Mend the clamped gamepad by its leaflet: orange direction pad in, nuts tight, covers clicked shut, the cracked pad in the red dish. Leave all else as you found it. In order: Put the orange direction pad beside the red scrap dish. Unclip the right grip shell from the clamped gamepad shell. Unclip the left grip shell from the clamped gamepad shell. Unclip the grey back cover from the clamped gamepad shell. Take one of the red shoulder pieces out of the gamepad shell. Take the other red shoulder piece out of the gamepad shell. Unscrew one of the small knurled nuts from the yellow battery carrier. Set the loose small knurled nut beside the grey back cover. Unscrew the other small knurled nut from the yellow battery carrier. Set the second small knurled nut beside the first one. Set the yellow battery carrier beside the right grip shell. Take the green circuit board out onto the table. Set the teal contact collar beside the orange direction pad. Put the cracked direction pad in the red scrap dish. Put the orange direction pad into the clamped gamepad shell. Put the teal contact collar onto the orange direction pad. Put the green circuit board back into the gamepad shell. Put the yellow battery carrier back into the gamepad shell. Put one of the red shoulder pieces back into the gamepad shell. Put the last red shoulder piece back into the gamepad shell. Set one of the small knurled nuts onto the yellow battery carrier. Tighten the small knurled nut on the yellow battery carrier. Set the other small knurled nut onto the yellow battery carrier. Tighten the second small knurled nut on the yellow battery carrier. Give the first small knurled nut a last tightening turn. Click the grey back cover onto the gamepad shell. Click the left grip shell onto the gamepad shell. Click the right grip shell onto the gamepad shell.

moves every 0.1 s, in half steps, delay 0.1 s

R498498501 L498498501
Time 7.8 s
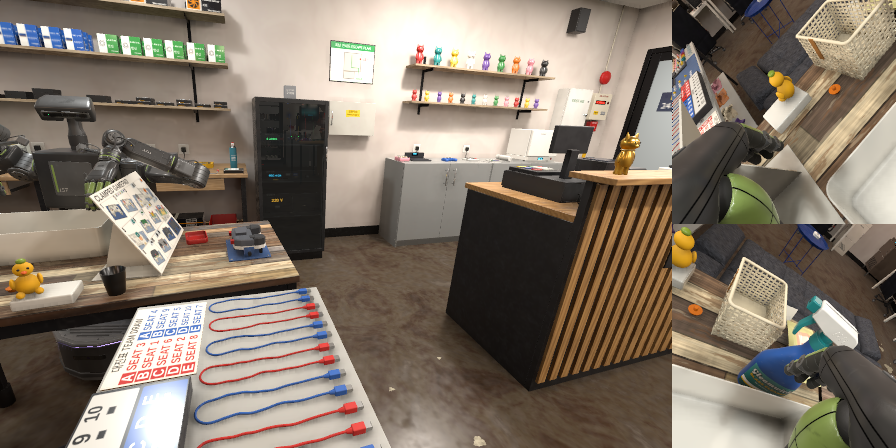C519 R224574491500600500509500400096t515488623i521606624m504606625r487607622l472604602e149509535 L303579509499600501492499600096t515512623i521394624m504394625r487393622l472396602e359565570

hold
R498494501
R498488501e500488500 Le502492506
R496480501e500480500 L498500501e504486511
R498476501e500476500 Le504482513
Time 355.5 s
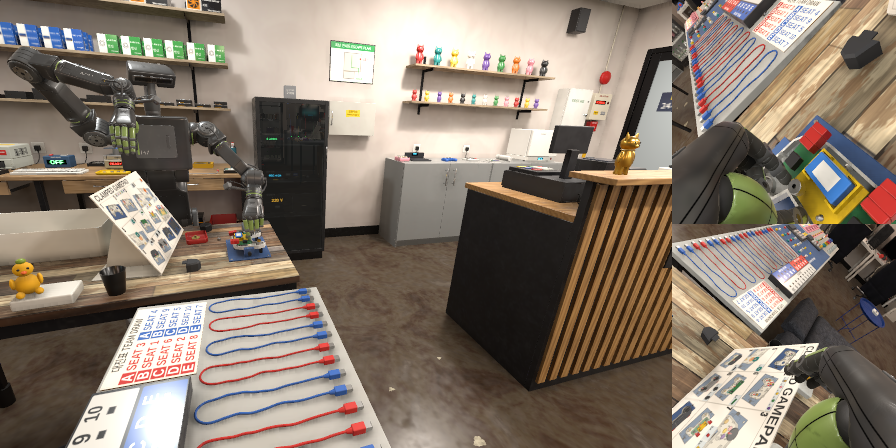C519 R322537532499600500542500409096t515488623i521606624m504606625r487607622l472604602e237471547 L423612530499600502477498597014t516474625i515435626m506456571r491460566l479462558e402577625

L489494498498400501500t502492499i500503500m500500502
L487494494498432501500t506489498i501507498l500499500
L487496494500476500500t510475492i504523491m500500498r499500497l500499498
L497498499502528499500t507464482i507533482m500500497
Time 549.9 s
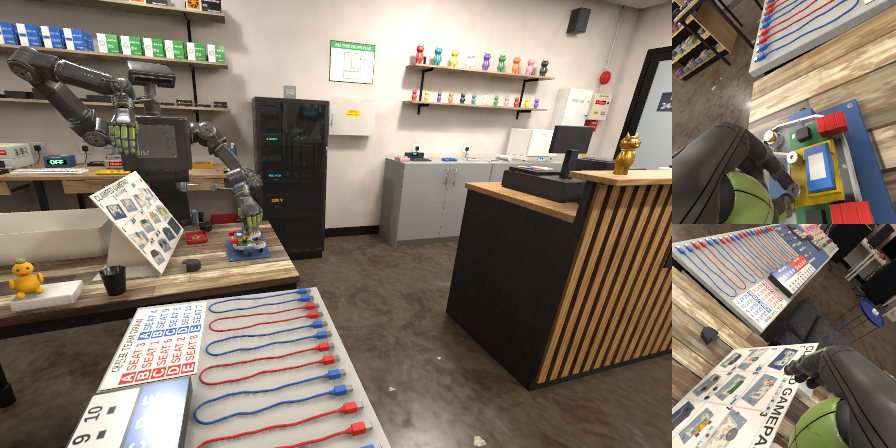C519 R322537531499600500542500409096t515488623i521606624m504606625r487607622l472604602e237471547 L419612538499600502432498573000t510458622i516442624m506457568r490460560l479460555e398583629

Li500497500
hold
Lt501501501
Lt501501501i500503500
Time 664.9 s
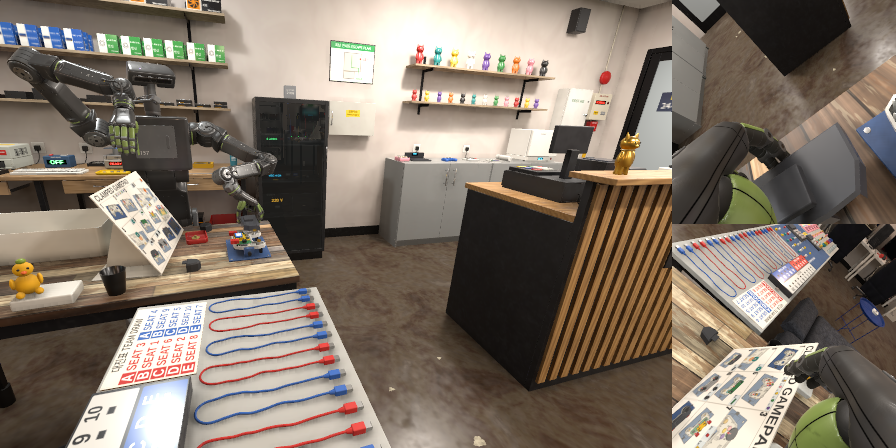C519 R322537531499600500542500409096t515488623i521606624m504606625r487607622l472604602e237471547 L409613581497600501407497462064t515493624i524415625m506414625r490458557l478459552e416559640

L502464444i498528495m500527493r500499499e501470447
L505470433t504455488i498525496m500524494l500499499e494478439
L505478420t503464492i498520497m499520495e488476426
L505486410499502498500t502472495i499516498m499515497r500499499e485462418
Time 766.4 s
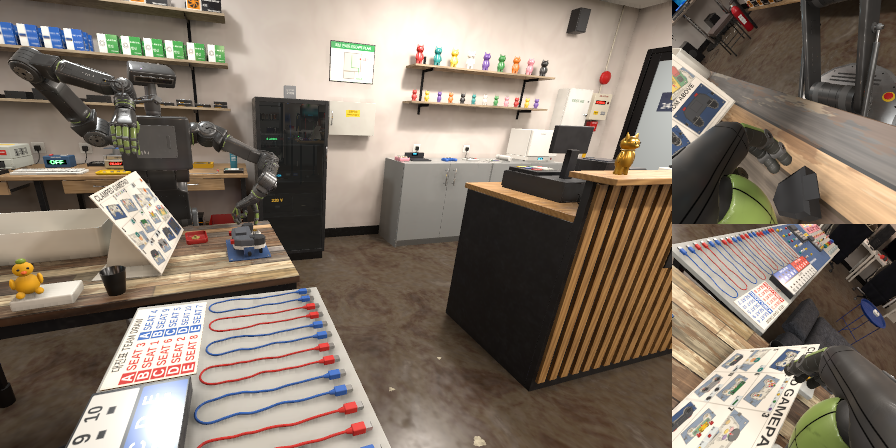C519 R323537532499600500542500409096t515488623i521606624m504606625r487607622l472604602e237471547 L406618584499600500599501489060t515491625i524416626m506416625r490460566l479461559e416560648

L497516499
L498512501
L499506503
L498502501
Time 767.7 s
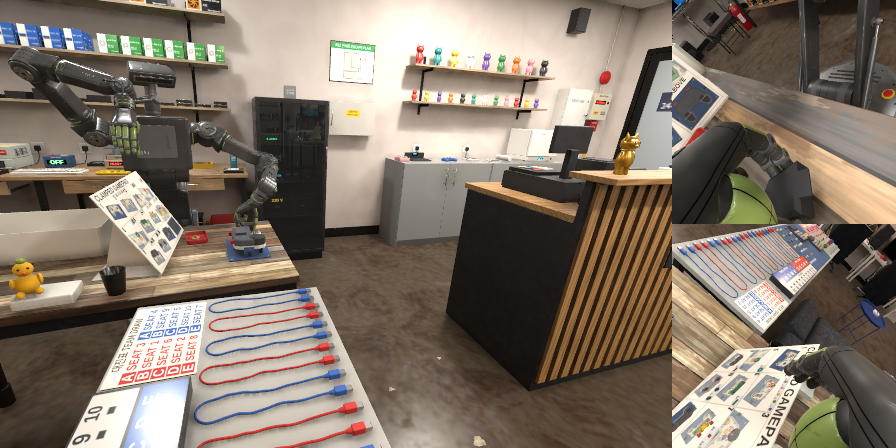C519 R323537532499600500542500409096t515488623i521606624m504606625r487607622l472604602e237471547 L405622584499600500599501489041t515483625i524427626m506427626r490460566l479461559e415562648

Lt502471492i499510497m500509496
Lt503474493i499512497r500500497l501500497
Lt503474493i498515497m499513496r500500497
Lm499514496r500500497l501500498
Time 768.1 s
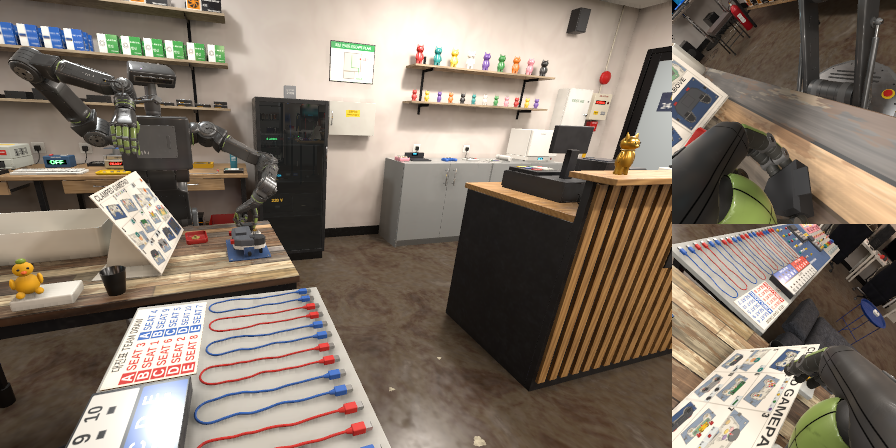C519 R323537532499600500542500409096t515488623i521606624m504606625r487607622l472604602e237471547 L405622584499600500599501489038t515480624i524426625m507427625r490460563l479461557e415562648

Lr500500497l500500498
Lr500500497l500500498
hold
Lt501474493r500499497l500499498
hold
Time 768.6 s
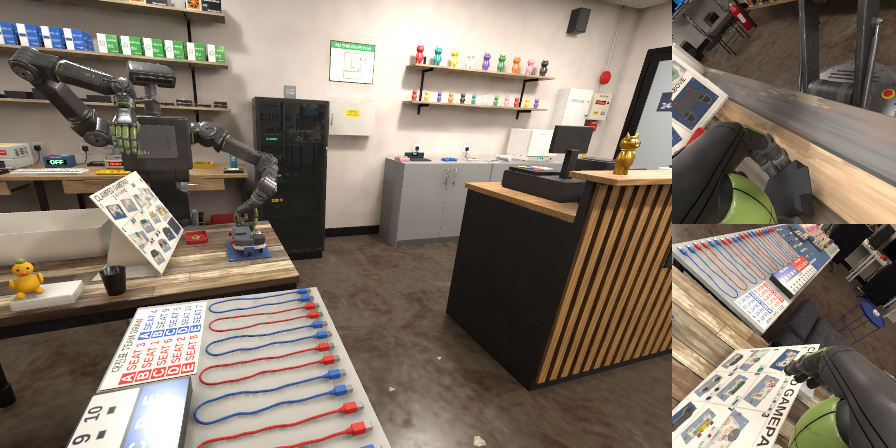C519 R323537532499600500542500409096t515488623i521606624m504606625r487607622l472604602e237471547 L405622584499600500599501489038t516480624i523427626m506428625r490460559l479460554e415562648

L498488501
L498476501500498500500r500499499l500499498
L502470493500486500500
L506474485500470500500
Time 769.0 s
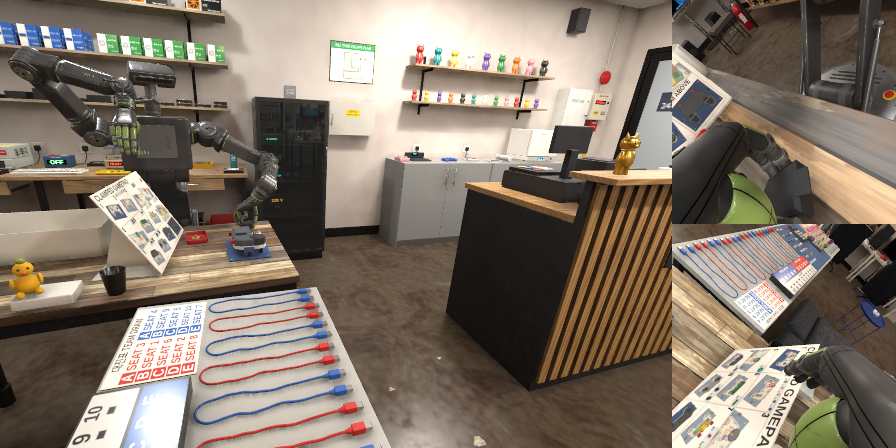C519 R323537532499600500542500409096t515488623i521606624m504606625r487607622l472604602e237471547 L406619584499600500600501490038t515480624i523427625m506427625r490459557l478459552e416561648

L507480478498458501500r499499499
L509482476500448500500
L510482473500444500500
L511484471500444500500
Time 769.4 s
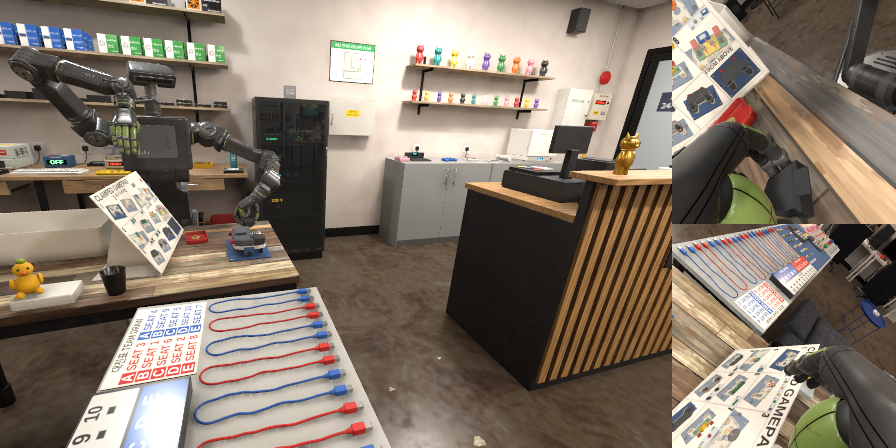C519 R323537532499600500542500409096t515488623i521606624m504606625r487607622l472604602e237471547 L408615579499600500597501524038t515480624i523427625m506427625r490458556l478459551e416559651

L511484471500444500500
L512484473500444500500
L512482473498442501500
L511484471497442499500
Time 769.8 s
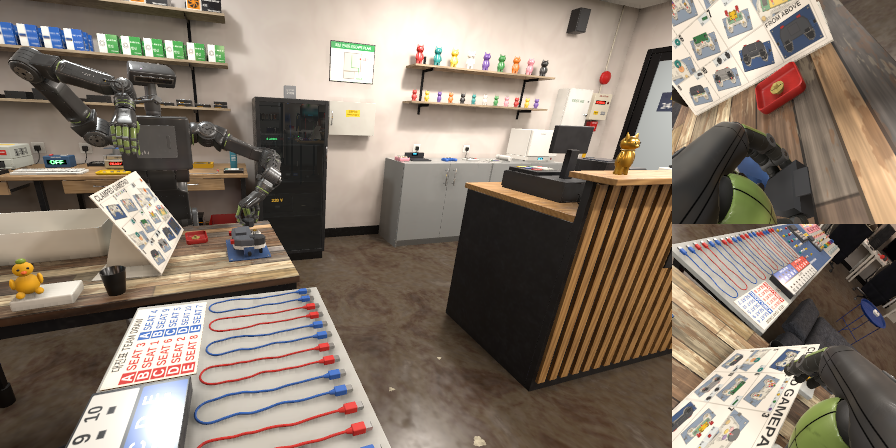C519 R323537532499600500542500409096t515488623i521606624m504606625r487607622l472604602e237471547 L411612572499600500579501562038t515480624i523427625m506427625r490458556l478459551e417557655

L511484471499444498500
L511482471500444500500
L511482471500442500500
L512484473500442500500
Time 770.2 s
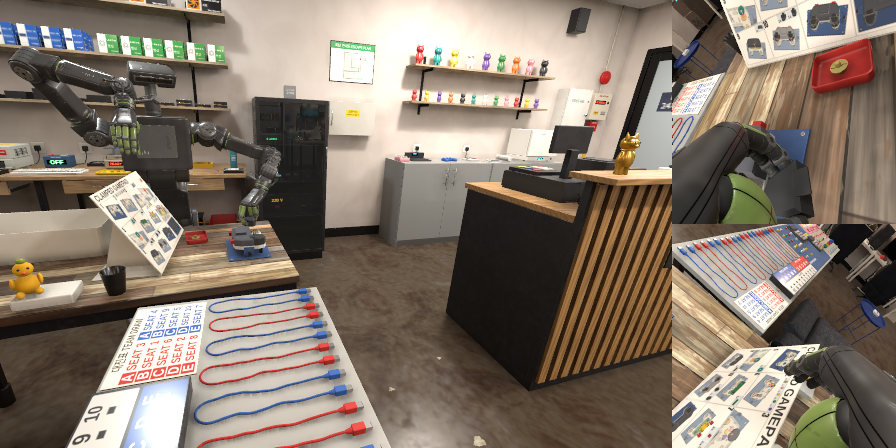C519 R323537532499600500542500409096t515488623i521606624m504606625r487607622l472604602e237471547 L414609566499600500546500589038t515480624i523427625m506427625r490458556l478459551e417554659

L509484471498444501500e504488499
L509484471500444500500
L511482471500442500500
L511482471500442500500
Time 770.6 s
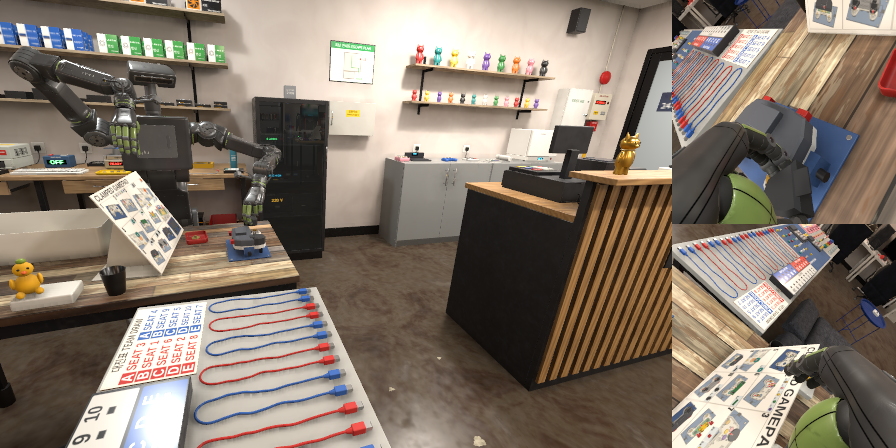C519 R323537532499600500542500409096t515488623i521606624m504606625r487607622l472604602e237471547 L417606560499600500505500600038t515480624i523427625m506427625r490458556l478459551e418553659

L511482471500442500500
L511482471500442500500
L513486470499442498500
L511492471499444498500
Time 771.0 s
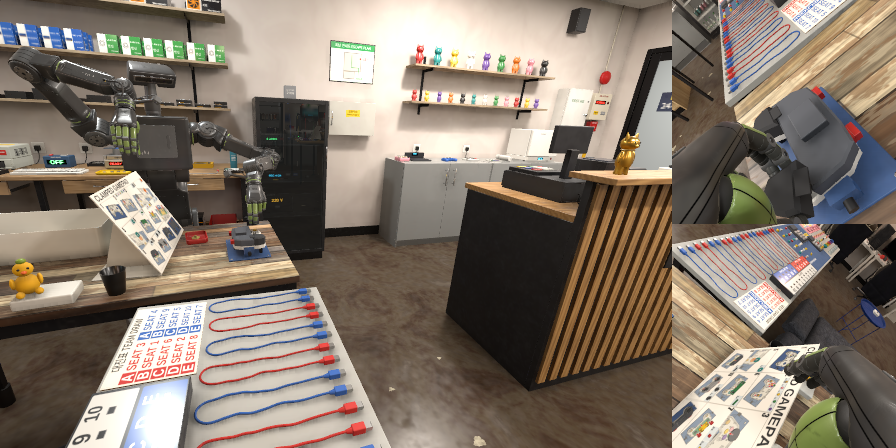C519 R323537532499600500542500409096t515488623i521606624m504606625r487607622l472604602e237471547 L420603553499600500463499593038t515480624i523427625m506427625r490458556l478459551e417557653

L509500476500456500500
L506510485500470500500
L502510493499482498500
hold
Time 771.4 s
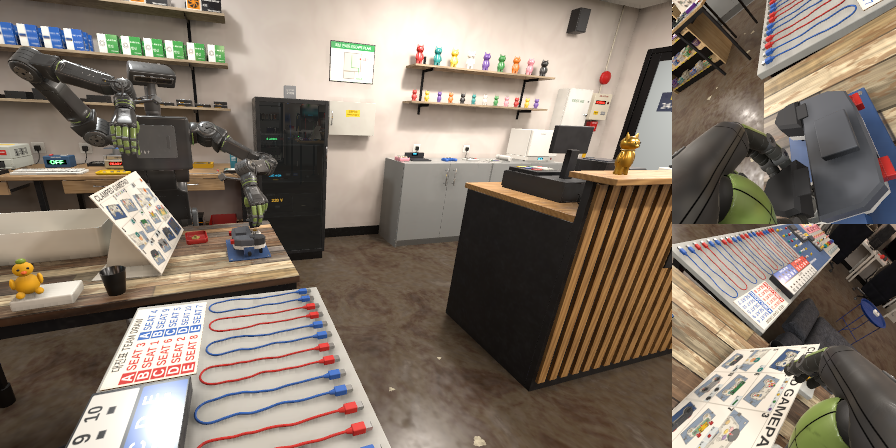C519 R323537532499600500542501409096t515488623i521606624m504606625r487607622l472604602e237471547 L422605549499600500438499578038t515480624i523427625m506427625r490458556l478459551e415562645

hold
hold
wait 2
L498506507500504500500
L498516511500506500500
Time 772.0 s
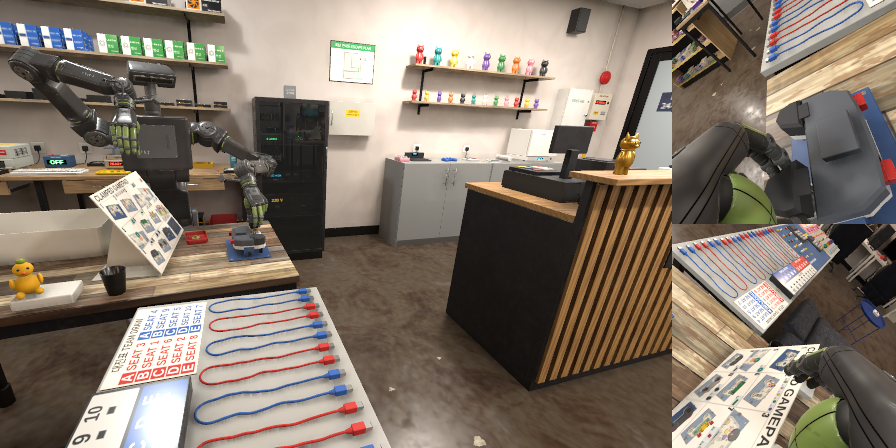C519 R323537532499600500542500409096t515488623i521606624m504606625r487607622l472604602e237471547 L422605549499600500436500577038t515480624i523427625m506427625r490458556l478459551e415563644

L496518508
L496512501
L496506501
hold
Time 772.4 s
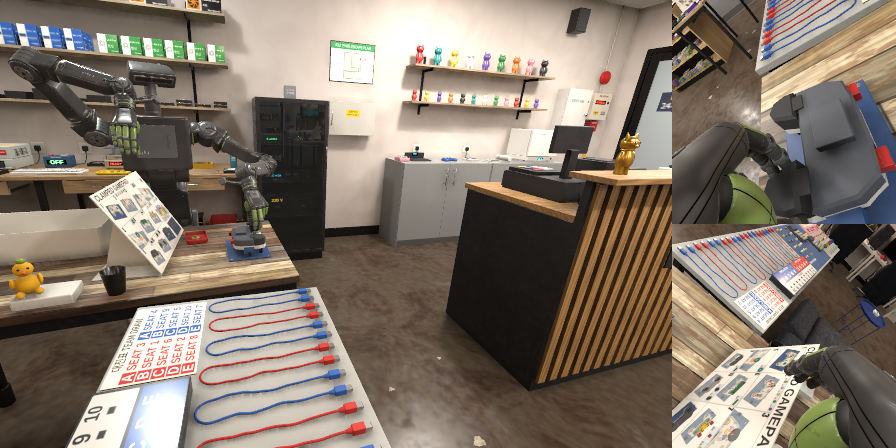C519 R323537532499600500542500409096t515488623i521606624m504606625r487607622l472604602e237471547 L422609550499600500438500579038t515480624i523427625m506427625r490458556l478459551e414564646

hold
L498496501
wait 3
L497498499
L497502499
L498504501
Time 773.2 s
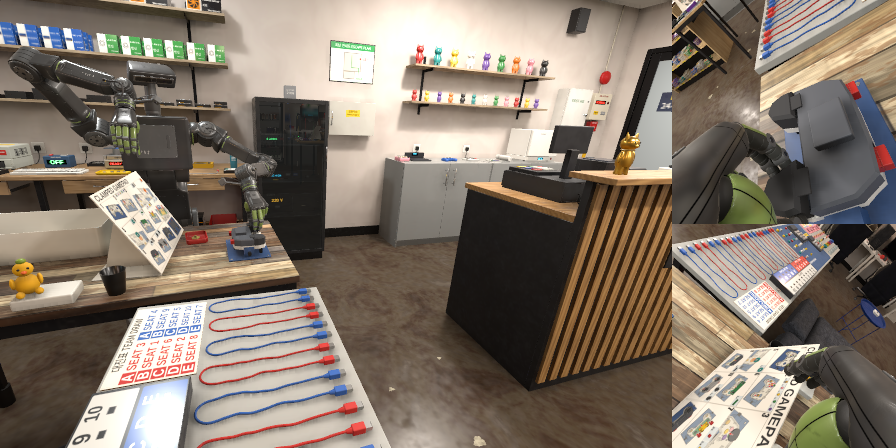C519 R323537532499600500542500409096t515488623i521606624m504606625r487607622l472604602e237471547 L422609550499600500438500579038t515480624i523427625m506427625r490458556l478459551e414564646

L496506501
L498506501
L498504501
L498502501
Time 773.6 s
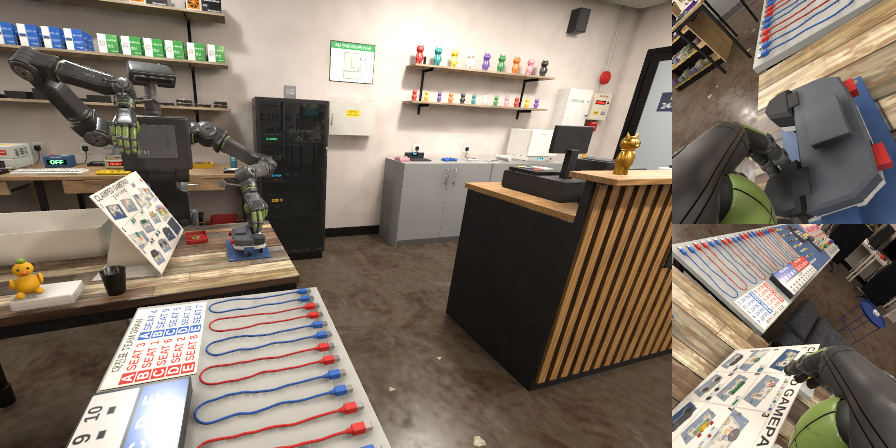C519 R323537532499600500542500409096t515488623i521606624m504606625r487607622l472604602e237471547 L422611550499600500438500579038t515480624i523427625m506427625r490458556l478459551e414565646

hold
hold
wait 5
L496500501t502463487i499521494m499518493r500499500
L496504501t504457483i498524493m499522492
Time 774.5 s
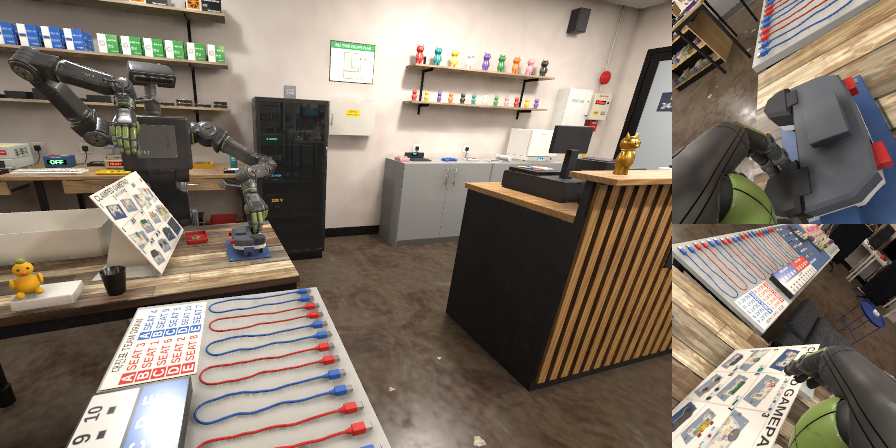C519 R323537532499600500542500409096t515488623i521606624m504606625r487607622l472604602e237471547 L422612550499600500438500579038t515480624i523427625m506427625r490458556l478459551e414565646

L496508501t504456482i498525492m499523491
L499512503m500523491
L497516503t505458484i497523493m500521492
L497520503t504461486i497521494m500519493
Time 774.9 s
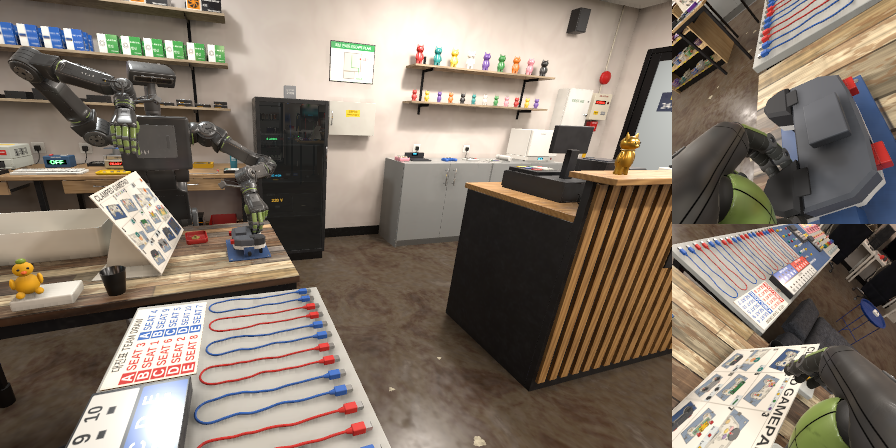C519 R323537532499600500542500409096t515488623i521606624m504606625r487607622l472604602e238471547 L422612550500600499438501579037t514480624i524428625m506428625r490457556l478459551e414565646

L496524501t504465488i498519495m499518494
L497528503t503468491i499517496m499516495
L497530503t504470491m500515495
L497534503t504470492i498516497m500514496
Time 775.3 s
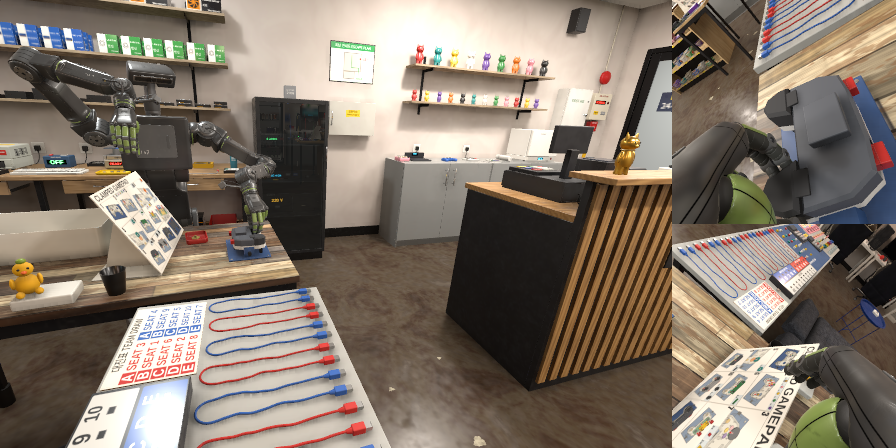C519 R322537532500600500542500409096t515488623i521606624m504606625r487607622l472604602e238471547 L422612549500600498438501579038t514481624i524428625m506428625r490457556l478459551e413566646

L497534503503502501500
Lt504465489i498518495m499516495
Lt505461487i498520494m499518494
hold
L495530504t505458485i497521494m500519493
L495520504
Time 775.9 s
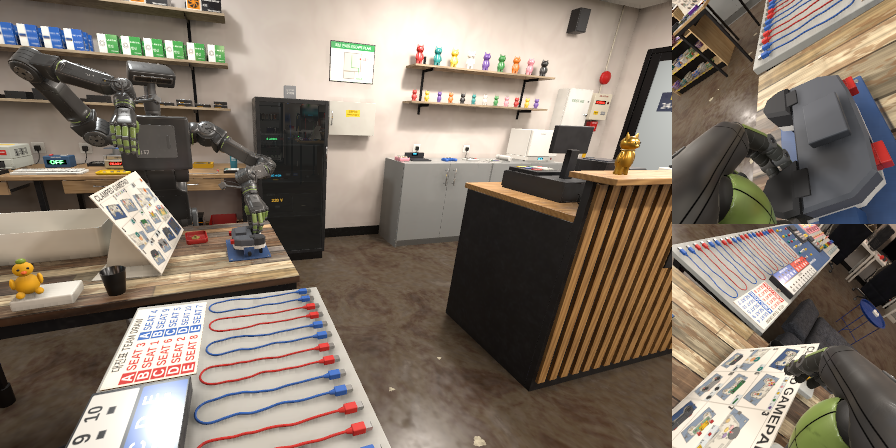C519 R322537532500600500542500409096t515488623i521606624m504606625r487607622l472604602e238471547 L423613549500600498439502579037t514481624i524429625m506429624r490457556l478459551e413566646

L495508504
L497498503t505459486i498521494
L497490503t505462487i498520494m499518494
L495488504t504464489i498518495m499516495
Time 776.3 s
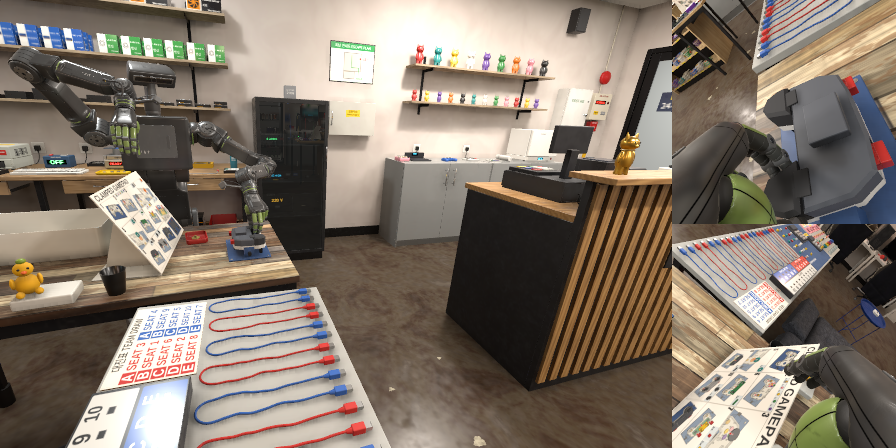C519 R323537532499600500542501409096t515488623i521606624m504606625r487607622l472604602e238471547 L422612549499600499439500579037t514481624i523429625m507429625r490457556l478459551e414565646

L494486502t503468491i498517496m499515495
Lt503472492i499515496m499514495
Lt502475494i499514497m499513496
Lt502478495i499513497m499512496
